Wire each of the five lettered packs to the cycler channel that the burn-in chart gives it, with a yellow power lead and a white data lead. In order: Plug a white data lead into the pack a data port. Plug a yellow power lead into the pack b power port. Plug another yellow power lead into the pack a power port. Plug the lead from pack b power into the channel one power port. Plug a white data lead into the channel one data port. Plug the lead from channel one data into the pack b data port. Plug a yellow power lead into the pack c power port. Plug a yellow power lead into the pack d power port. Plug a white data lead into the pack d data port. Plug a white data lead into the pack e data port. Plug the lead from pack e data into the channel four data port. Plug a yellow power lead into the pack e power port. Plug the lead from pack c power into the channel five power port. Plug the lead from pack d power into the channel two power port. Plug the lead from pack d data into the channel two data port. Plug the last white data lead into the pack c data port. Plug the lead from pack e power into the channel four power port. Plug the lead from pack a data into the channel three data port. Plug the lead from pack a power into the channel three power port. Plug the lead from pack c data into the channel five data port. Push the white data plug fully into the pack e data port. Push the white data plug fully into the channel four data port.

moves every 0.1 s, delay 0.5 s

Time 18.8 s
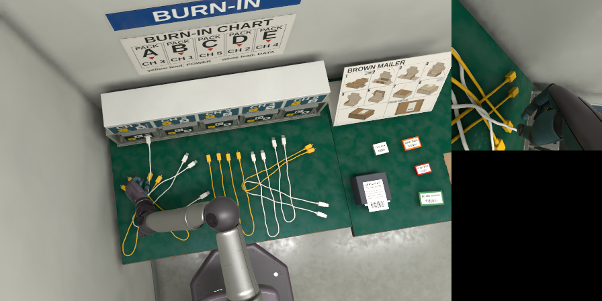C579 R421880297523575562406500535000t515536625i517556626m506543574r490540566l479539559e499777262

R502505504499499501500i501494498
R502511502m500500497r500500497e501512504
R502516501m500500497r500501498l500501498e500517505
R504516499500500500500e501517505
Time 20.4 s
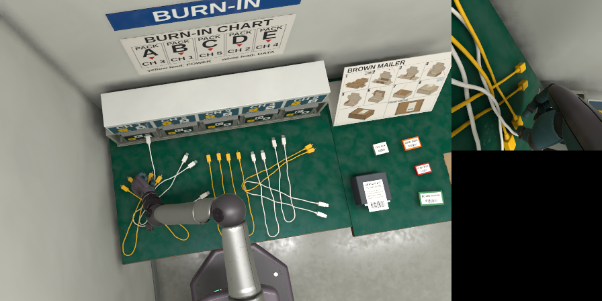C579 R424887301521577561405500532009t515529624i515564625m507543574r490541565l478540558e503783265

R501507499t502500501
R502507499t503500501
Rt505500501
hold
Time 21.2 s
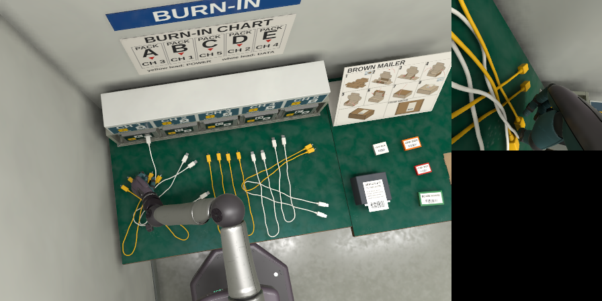C579 R423889301521576561405501532008t511531624i515565626m507543574r490540566l479539560e502784265

Rt509492502
Rt509491502
Rt508491502
hold
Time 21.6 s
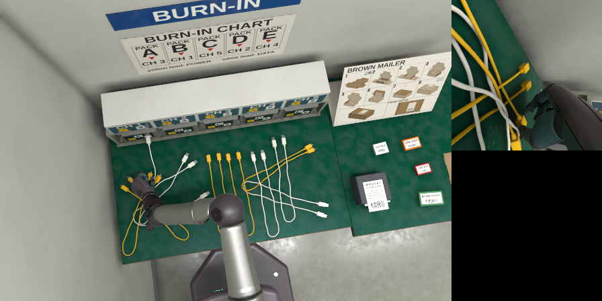C579 R424889301521576561405500532006t512533623i515565626m507543574r490540566l479539560e502784265

Rt502496500
Rt501497500
Rt498504500i501493500
R502502500501500500500t497505500
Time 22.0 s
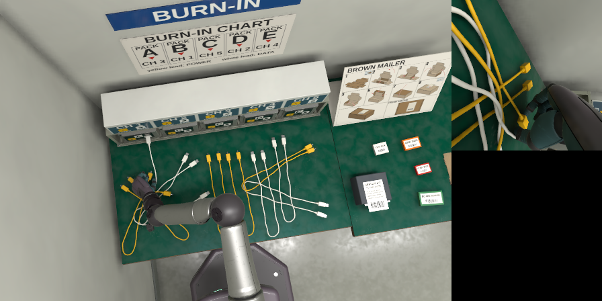C579 R424890301521577561405501532011t519528625i515565626m507543574r490540566l479539560e502785265

R502503501t497505500i501493500
Rt498505500i500493500
R501501500t500505499i501494498
Rt501513496i502487495m500500498r500501498l500501498
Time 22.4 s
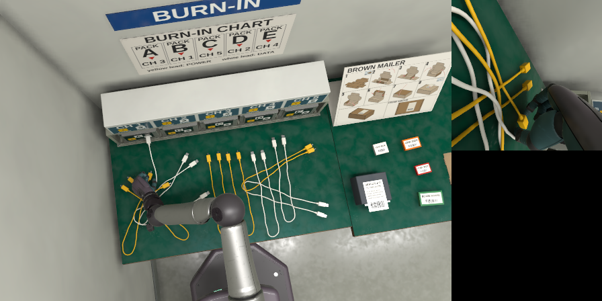C579 R424890301521577561405500532011t518527625i515563626m507543574r490540566l479539560e502785265

Rt501520494i503481493m500500497r500500497l501500497
R502501500t501519494i503480493m500500497r500500497l501500497
Rm500500497r500500497l501500498
Rm500500497r500500497l500500498
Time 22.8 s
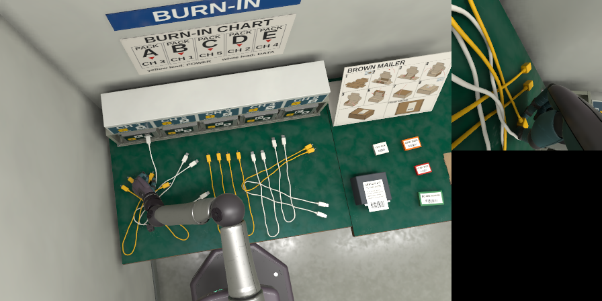C579 R424890301520576562405500531005t515530625i516557627m506543574r490540566l479539560e502785265

R502497500m500500497r500500497l500500498
R502487500
R502473501501499500500t502517495i503482493m500500497r500501497l500501498e506479496
R503457502501495500500t501512497i502487496m500500497l500501498e515465493
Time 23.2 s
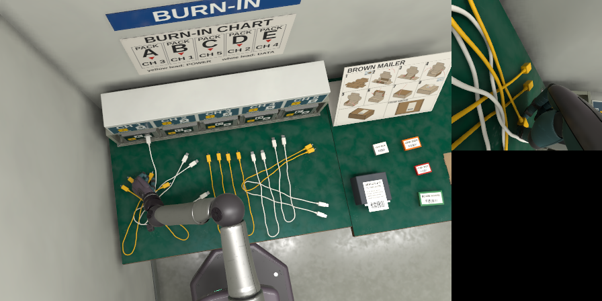C579 R424891301520576562405500531003t515532625i516557627m507543570r490540563l479539556e502786265

R512451509501490500500t501510498i502489497m500500497r500501498e529460492
R529455521501484500500m500501498r500501499l500501499e549463493
R545469534501479500500t501512497i502487496
R555486544501476500500t501514496i502486495m500501499r500501499l500501499
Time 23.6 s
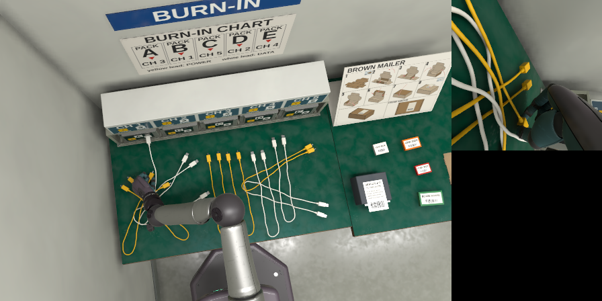C579 R424887301520576562405500531004t515532625i516557626m507543567r490540559l479540554e503782265

R556500548501477500500t502516495i503484494
R550510548501480500500t502517495i503483494r499501499
R538513545501484500500t502518494i503482493m500500499
R521511539501489500500t502519494i503481493
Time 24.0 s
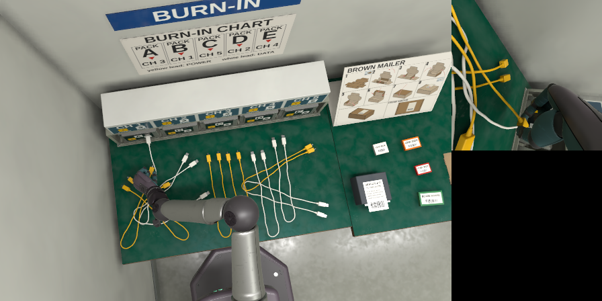C579 R431872308510575565401500515005t515531625i516557627m507544564r490541557l478541552e518770262

R509507530r500501499
R502503517t501517495i502482493
Rt501512497i500487496
Rt501510497i501489496
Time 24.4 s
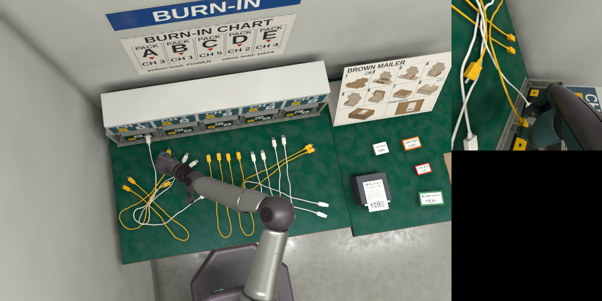C579 R448873325493574567401500489004t515532625i516557627m507545563r490542557l478542551e540778263

Rt502510497m500500501r500500501
Rr500499501l501500501
Rm500500502
hold
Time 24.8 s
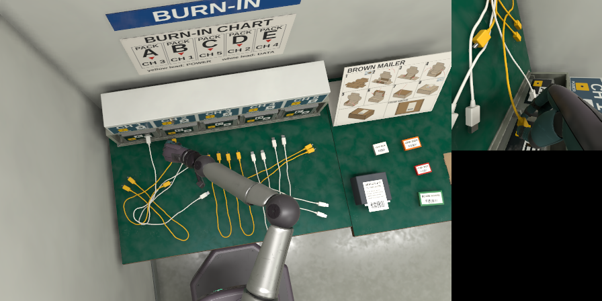C579 R450875333490574567401500485004t514532625i516557627m507545563r490543556l478542551e541783264

R499500499
hold
hold
hold
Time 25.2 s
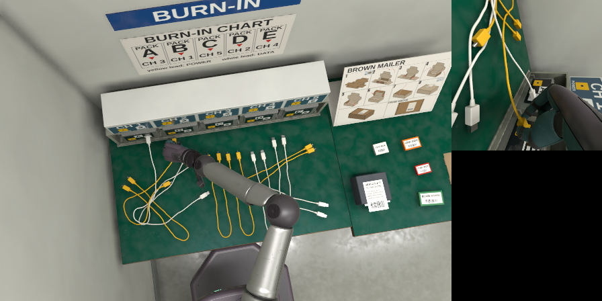C579 R450875333490574567401500485005t515531625i516557626m507545564r490542557l479542552e541783264

hold
hold
hold
R499501501499500500500
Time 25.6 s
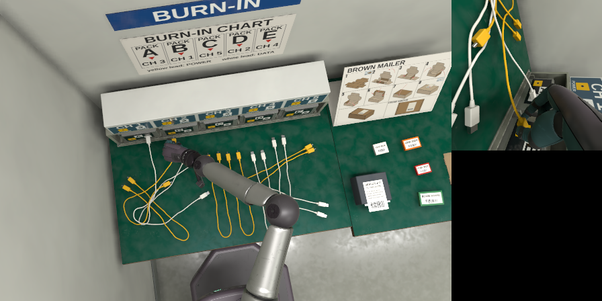C579 R449876333490574567401500485005t515531625i516557626m507545565r490542557l479542552e541784264

R498504503
R497506505
R497506506499500500500
R498503506
R499501506
R499500506t500511498
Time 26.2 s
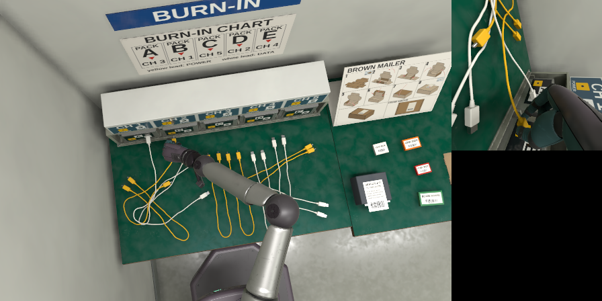C579 R449876333490574566401500485005t515531625i516557626m507545565r490542557l479542552e540784265

R499499506
R500499506500499500500
R501499505
R502499505t501512496
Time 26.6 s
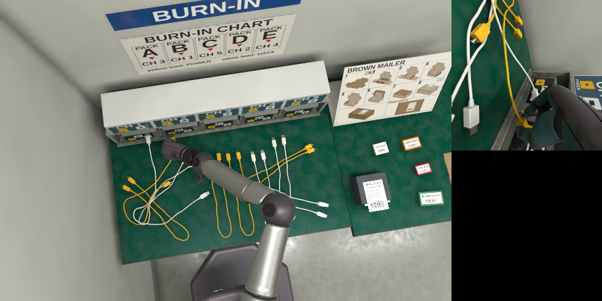C579 R448878335490575565401500485005t515531625i516557626m507545565r490542557l479542552e538786266

Rt500514496i502487496m500500499
Rt500515495i502485495r500501499l500500499
Rt500516495i503483494m500500498
Rt500518494i503481493
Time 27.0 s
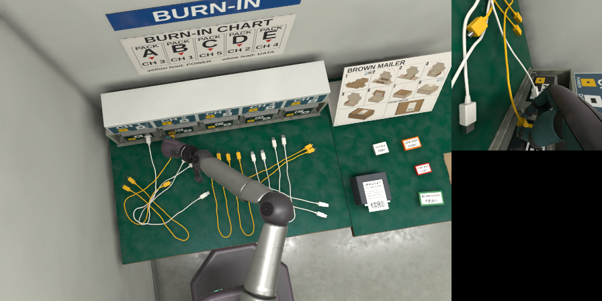C579 R448878337489575565401500484005t515531625i516557626m507545565r490542557l479542552e537787266

Rt501522492i504477490
Rt503532487i506468484
Rt504534485i507465482
R502498503t504535484i506465481
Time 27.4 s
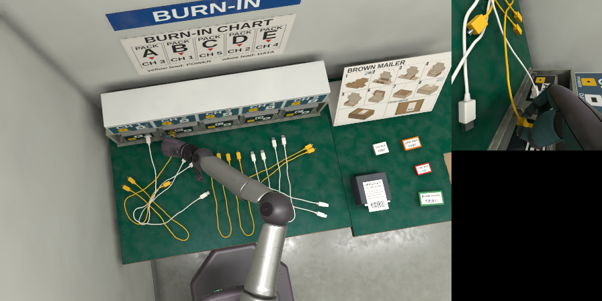C579 R448878338489576565401500483004t515532625i516557627m507545564r490543557l478542551e537787266

R502498505
R502498507
R502499509
R503499510
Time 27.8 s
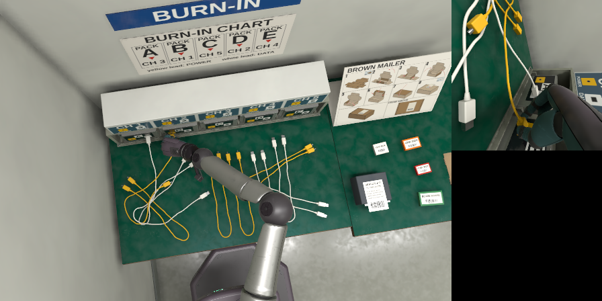C579 R448878338489575565401500484003t515532625i517556626m507545563r490543556l478542551e537787266

R503499510
hold
hold
R503498506
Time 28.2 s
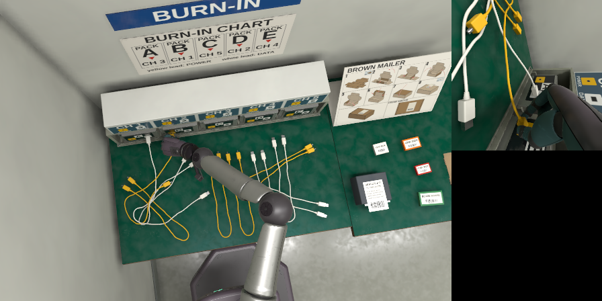C579 R448878338489576564401500483003t515533625i516557626m507545563r490543556l478542551e536788266

hold
hold
R502499502501500500500t501518494i503481493
R500499499500500500500t499500500i500499500
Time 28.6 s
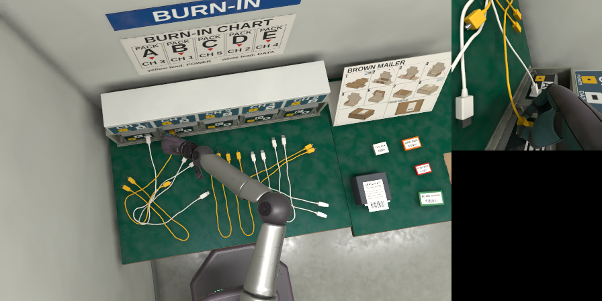C579 R447878340489576564401500483003t515533625i516557626m507545563r490543556l478542551e536788266

R500499499t500498500i500502500
R500498498t500496500i500503500
R502491493t500491499i499511498m500500502r500499502l500499501
R502483484i499511498m500497504r500500504l500499504
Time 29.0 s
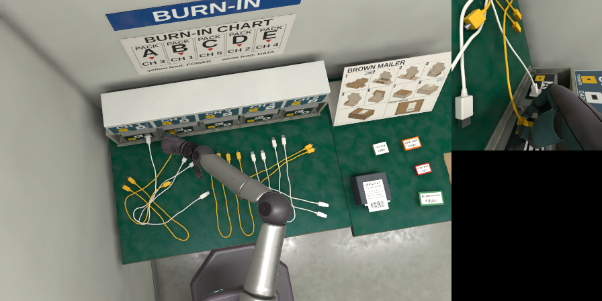C579 R447878340489576564401500483003t515533625i516557627m507545563r490543556l478542551e536788266

R498477472t500498500i499506499m500500505r500499504l500499503
R491478461500498501500t500502500i499500500m500500506l501499505
R479486452500492500500t500503500i500498500m500500506r500497504
R470495447500485500500t500502500m499500505r500498504l501499504
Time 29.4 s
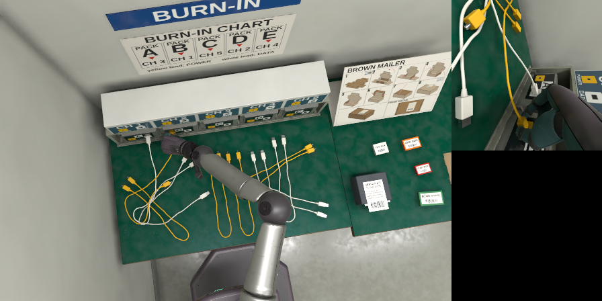C579 R447878339489576564401500483011t515527625i516562626m507545563r490543557l478541551e536787266

R464502445501476500500l500500502
R462505445501470501500i500499500m500500502r500500502e498520506
R462506446501466501500l500500501
R462507447501465501500m500500501r500500501
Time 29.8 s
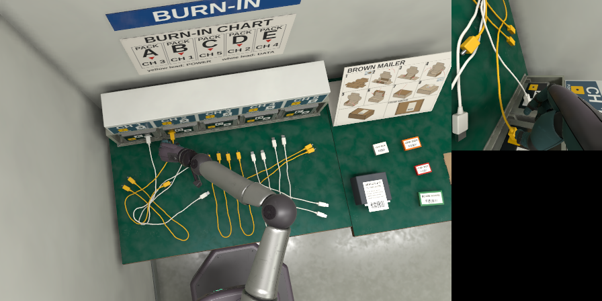C579 R444871327487576564402499480015t515526624i515568625m507543571r490541562l479540557e539778263

R463509452501469501500
R466512460500475501500
R473517476500483500500
R482520491500490500500
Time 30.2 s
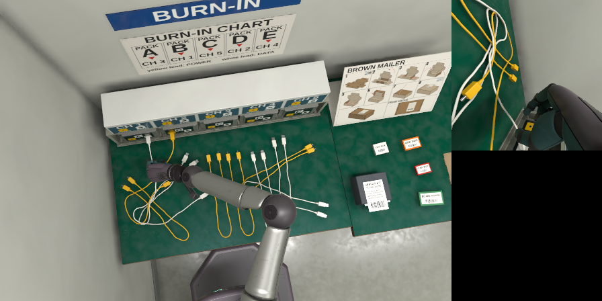C579 R430872307466575557414500449014t515526624i515567625m506543574r490540565l478539559e538782265

R491515499
R497508500
hold
hold
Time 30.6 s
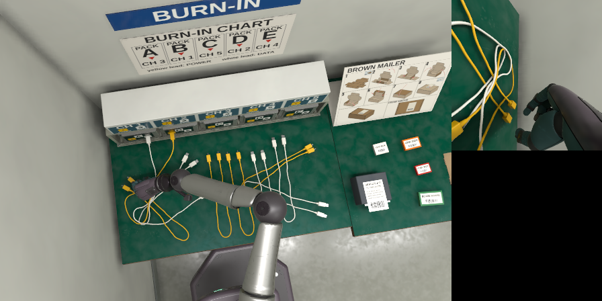C579 R417876292449574543435500424014t515526624i515567625m506543574r490540566l479539560e531791268

hold
hold
hold
R501498500
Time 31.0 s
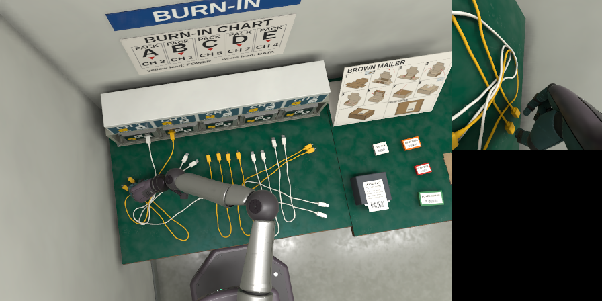C579 R414881292447574541438500422014t515526624i515567625m506543574r490540566l479539560e528795268

hold
R501498500
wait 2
R496506503
R492513507
R488519510500501500500
R487520511t500505500i500495500
R488518510
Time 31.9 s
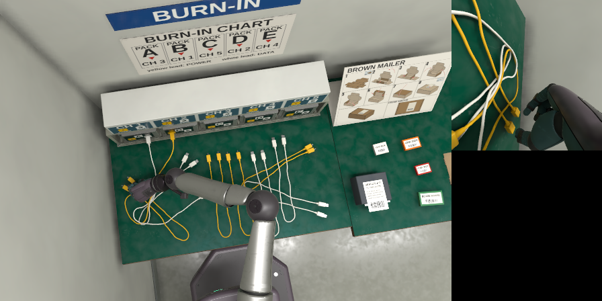C579 R415880293448574542438500422014t515526624i515567625m506543574r490540566l479539560e528795268

R491515507t500505500i500495500
R495509504t500504500i501495500
Rt500504500i501495500
Rt500501500i500499500
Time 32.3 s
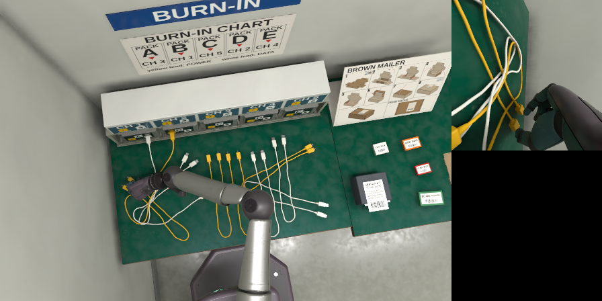C579 R411886296448574542437500422012t515528624i515566625m506543574r490540566l479539560e523801269

Rt500506498i500494498m500500499l500500499
Rt501510497i502489496m500500497r500500497l501500497
Rt500506498i501493498
Rm500500497r500500497l501500497
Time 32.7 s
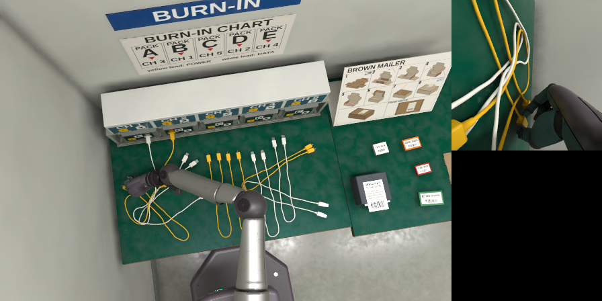C579 R408890298448574542437500422005t515533625i516561626m506543574r490540566l479539560e520805269

R501497499m500500497r500500497l500500498
R501490499t501506498m500500497l500500498
R501480500500501500500m500500497r500501497l500500498
R501467502500507500500
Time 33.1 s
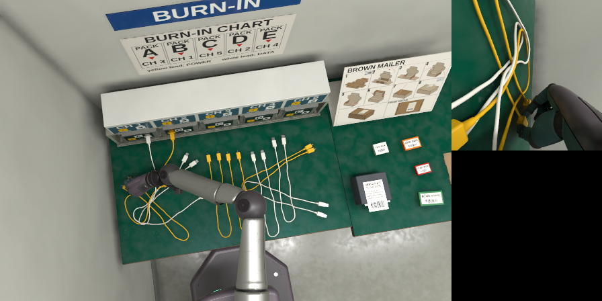C579 R408890298448574542437500422003t515533624i516560625m506544572r490540563l479539557e520805269

R500460505500514500500m500500497l500501498
R501462515500523500500
R502470527500529500500m500501498r500501499l500501499
R503480537500533500500
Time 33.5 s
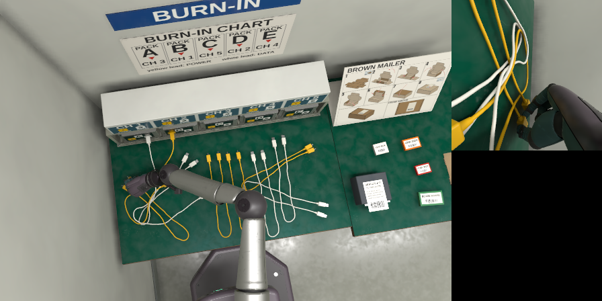C579 R408888298448574542437500422004t516533624i516560626m506544568r490540560l479539555e520803269

R503489541501533500500
R502496542501531500500i501493498r499501499
R501500541501527500500t500508498i501492497m500500499l500501499
R500503536501519500500t501510497i502490496m500500498r500501499
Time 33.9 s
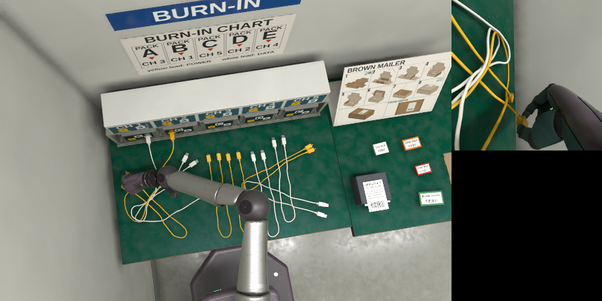C579 R409875303460575553420500440004t516533624i516560625m506544565r490541558l478540553e520788268

R498506528501511500500t501512496i502489496r500501499
R499505517t501514496i502488496r500501499l500500499
R500502507500502500500t501509498i501493498
Rt501506499i501495499
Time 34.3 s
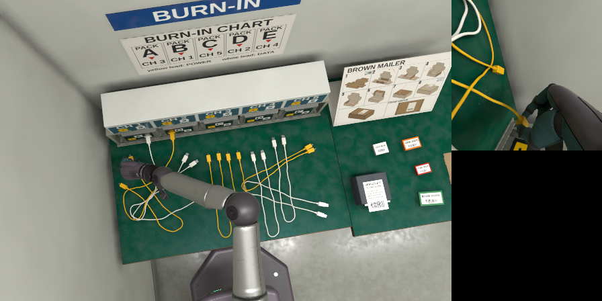C579 R410873319483575564403500474004t515533624i516560625m506545565r490542557l478541552e509779265

R501499499m500500501l501500501
Ri500494498r500500501
hold
hold
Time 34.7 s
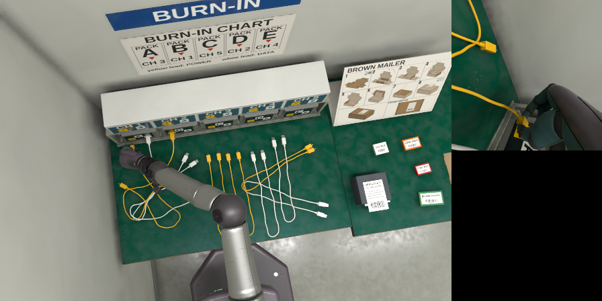C579 R410875327489574566401500484004t515533624i516560625m506545563r490543556l478542551e503780264

hold
hold
hold
hold
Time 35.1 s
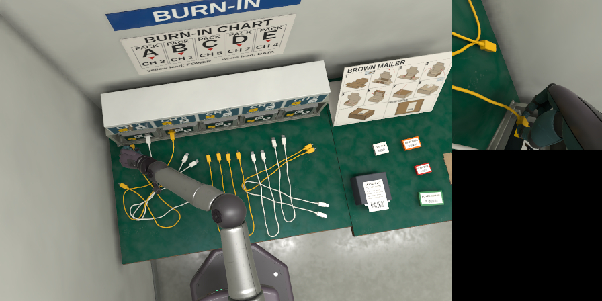C579 R410875327490574566401500484004t515533624i516560625m507545564r490543557l478542552e503780264

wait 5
R500502502498500500500
R499505505496501500500
R499507507494501499500
R499505507494501499500
R499503507
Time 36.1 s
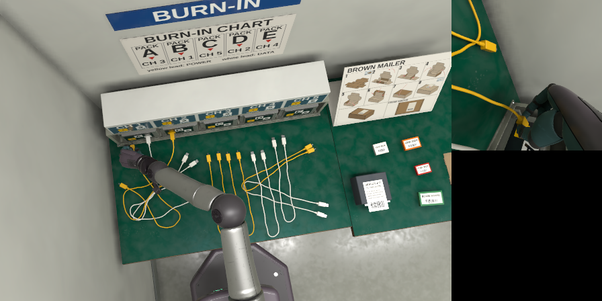C579 R410875327490574566401500484004t515533624i516560625m507545564r490543557l478542552e503780264

R499500506
R500500506
R500499506
R501499506
